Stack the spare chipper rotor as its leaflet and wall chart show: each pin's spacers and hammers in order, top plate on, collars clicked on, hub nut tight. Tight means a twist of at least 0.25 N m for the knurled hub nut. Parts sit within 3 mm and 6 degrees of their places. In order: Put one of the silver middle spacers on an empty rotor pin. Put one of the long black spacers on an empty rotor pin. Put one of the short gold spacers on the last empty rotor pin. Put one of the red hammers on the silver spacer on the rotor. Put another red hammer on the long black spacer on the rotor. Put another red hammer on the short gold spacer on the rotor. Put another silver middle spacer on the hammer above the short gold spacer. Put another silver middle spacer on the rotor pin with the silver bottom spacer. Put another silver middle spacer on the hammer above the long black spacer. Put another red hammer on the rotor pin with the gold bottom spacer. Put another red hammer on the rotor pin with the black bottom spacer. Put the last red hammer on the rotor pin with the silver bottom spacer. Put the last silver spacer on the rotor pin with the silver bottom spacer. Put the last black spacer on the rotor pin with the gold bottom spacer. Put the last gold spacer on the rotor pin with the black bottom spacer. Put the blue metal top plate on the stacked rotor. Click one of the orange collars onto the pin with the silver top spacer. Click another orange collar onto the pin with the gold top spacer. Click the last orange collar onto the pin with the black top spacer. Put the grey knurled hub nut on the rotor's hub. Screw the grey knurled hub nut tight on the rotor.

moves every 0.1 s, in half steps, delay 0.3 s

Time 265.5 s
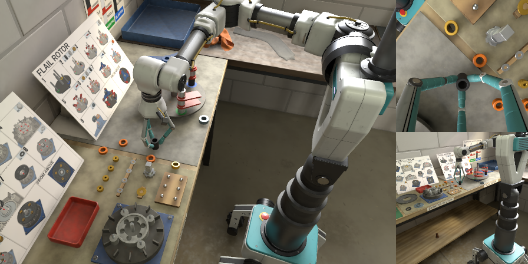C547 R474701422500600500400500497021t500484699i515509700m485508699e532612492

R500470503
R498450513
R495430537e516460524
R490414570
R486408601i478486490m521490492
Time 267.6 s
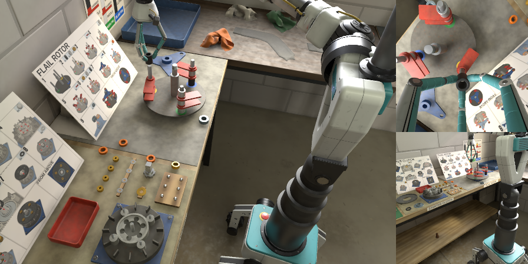C547 R463658488500600500400500497021t500484699i515509700m485509699e552593513

R503520497498500507500
R503528497
R503528497
R502530496
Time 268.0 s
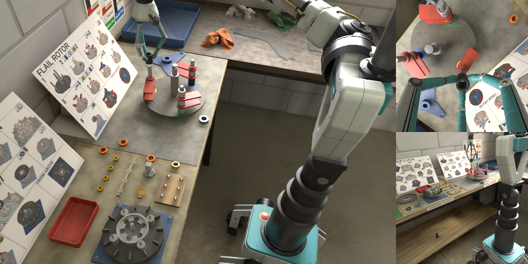C547 R464658488500600500400500497021t500484699i515509700m485509699e552593514

R502536496
R503548497
R503556497t500514496i477488491m521491492
R503550497
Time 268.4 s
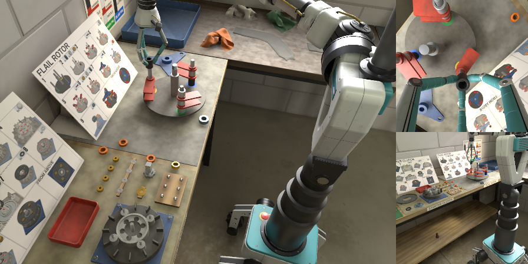C547 R464664488497600499400497497021t500484699i515509700m485509699e554596516

R501536499
R500518497
hold
hold
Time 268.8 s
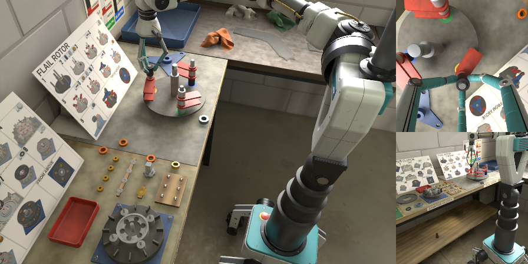C547 R464673488498600499400498497021t500485699i515509700m485509699e554600517

hold
Rt500507498i488494496m511495496
Rt500501500i500500501m500500501
Rt500499500i501500500m499501500
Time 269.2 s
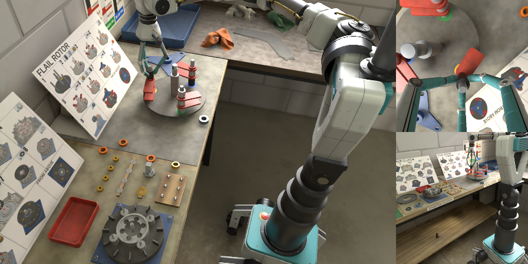C547 R464675488497600499400497497021t500484699i515509700m485509699e554602517

R502494496t500499500i501501500m499501500
R502474496t500498499i501501499m499501499
R503448495t500498500i502501500m498501500e499474496
R507412483500504500500t500491500i507504500m493504500e503460495
R513396464500508500500t500491501i507504500e499450490
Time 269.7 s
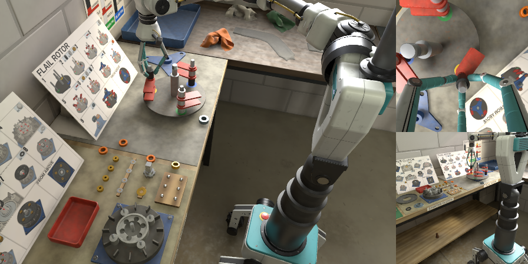C547 R464675488497600499400497497025t500482699i517510700m483510699e554602517

R527424425500518500500e495460488
R536474390500526497500t500498500
R544518367500532497500i501500500
R546542362499536499500
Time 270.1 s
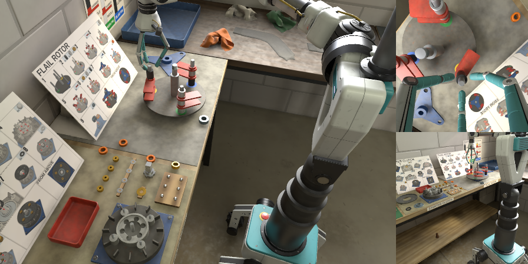C547 R464663486497600499400497499040t500474699i523514700m477513699e554596516

R549552363499536499500
R549554363499536499500e468514473
R547554361499536499500e460512464
R546554362499536499500e458510459
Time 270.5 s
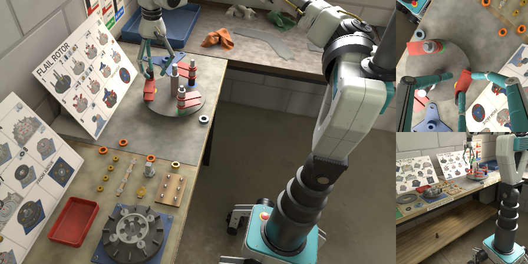C547 R471663466498600500401498516044t500472699i525515700m476514699e551593513

R547556364499536499500
R547554364499536499500
R549556363499534499500
R547556364499534499500
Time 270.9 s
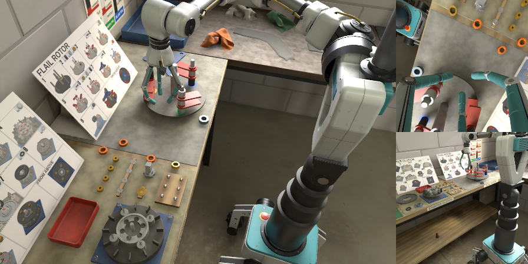C547 R479673443498600500407499536044t500472699i525515700m476514699e545595507

R544562369499536499500e447530426
R542566379499536499500e453534429
R533566408500526500500e464534441
R522560440e478534463
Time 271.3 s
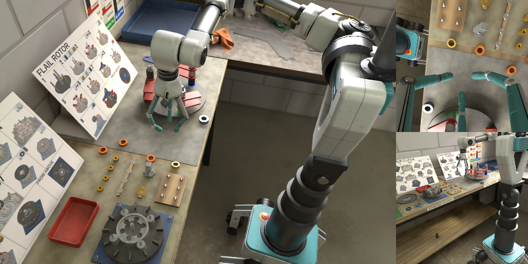C547 R487682420499600500416499555044t500472699i525514700m476514699e536599497

R512538471
R505518488
R502504496
hold
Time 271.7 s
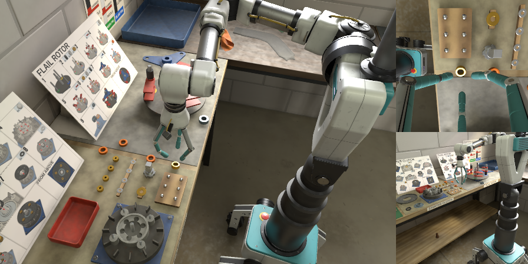C547 R492694403500600501426500568044t500472699i525514700m476514699e528604485

hold
hold
R501520501
R503540503
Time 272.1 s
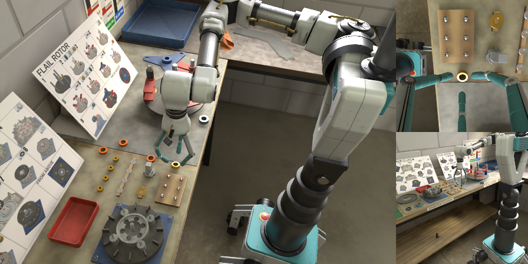C547 R493696402500600500427500568044t500472699i525514700m476514699e528606484

R503556503
R501554501
R501536499
R501518499500500500500
hold
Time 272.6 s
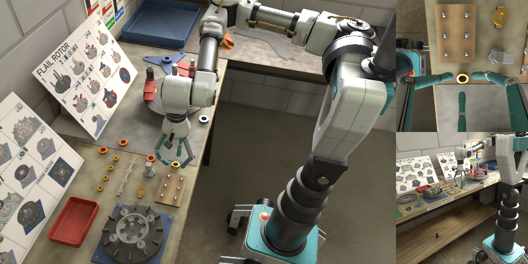C547 R493702402500600500427500568044t500472699i525514700m476514699e528609485

hold
Rt500502501i498499501m501500501
R503510497t500504501i497498501m503498501
Ri496498500
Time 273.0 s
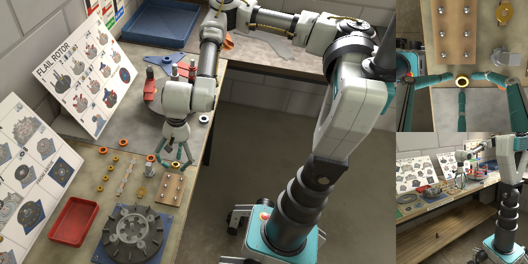C547 R493705402499600500427500568043t500472699i524514699m475514699e528611485

Rt500506500i495497500m504498500
Rt500506500i495497500m505497500
R500506500t500506500i496497500m504497500
R501496501t500506499i496497500m504497500
R500474506t500507499i496497500m504497500
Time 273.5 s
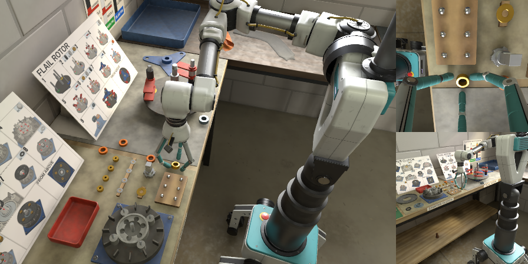C547 R493705402500600500427500568038t500474700i520512699m477514699e528611484

R502446511t500506500i496497500m504498500e508464515
R505412533503500500500i496497500m504498500e519442534
R509396559504500499500t500505500i496497500m504498500e531432550
R511394590507500499500t500505500i495498500m504498500e545432565
